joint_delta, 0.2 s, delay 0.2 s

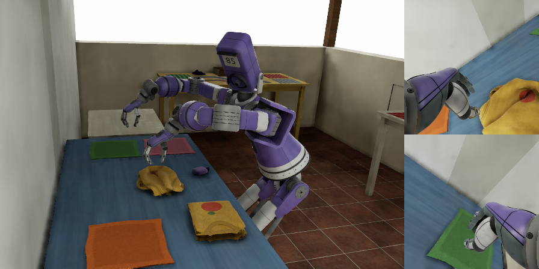R joints 130 70 -95 96 -105 60 -149, 583 -362 968, 0 0 -100, 100 -1 0, 24, tips 15 28 124, 21 66 126, 4 66 125, -13 67 122. L joints 141 39 -110 120 62 -73 90, 523 95 953, 0 0 -100, -100 -7 0, 36, tips 15 -22 125, 21 -72 125, 4 -72 125, -13 -73 122. Torso joints 369. Base. Camera 746 1501 1560, -27 -91 -32, -96 27 5

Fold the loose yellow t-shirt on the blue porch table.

R499499499500499499501500t500500500i500500499m500500500r500500500 L501574481498510626303499t500500500i500500500m500500500r500500500 T501
